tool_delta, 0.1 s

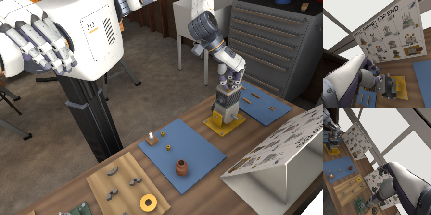R -240 174 361, 0 100 0, 91 0 -41, 96, tips 15 -12 123, 21 106 124, 4 106 125, -13 107 122, -28 104 102. L 189 452 588, 0 100 0, -89 0 46, 0, tips 18 -37 123, 16 -56 125, 7 -44 67, -9 -40 59, -21 -39 54. Base. Camera 668, -7 67 74, 99 10 0

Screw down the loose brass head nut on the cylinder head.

R501500500500500500500 L496500500500500518500t499476488i505524488m500500498r500499498l500499498 B500500500
